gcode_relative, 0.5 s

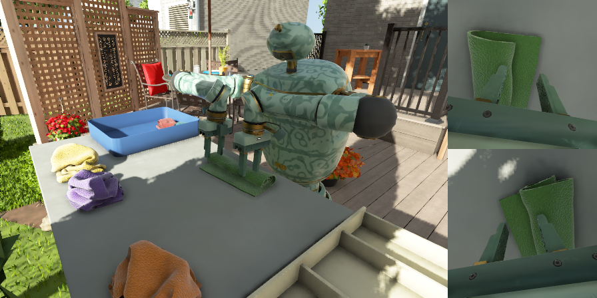R 481 -50 863, 7 -2 -100, -100 -3 -7, 46. L 471 119 864, 7 1 -100, 100 2 7, 47. Base. Camera 975 620 1232, -58 -72 -39, -78 62 1

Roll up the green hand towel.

T1 G91 G1 X-60.9 Y-1.7 Z-1.7 A-0.1 B-9.1 C2.8 S65.8
T2 G91 G1 X-63.4 Y-2.0 Z-3.6 A-0.2 B-9.5 C2.6 S66.3
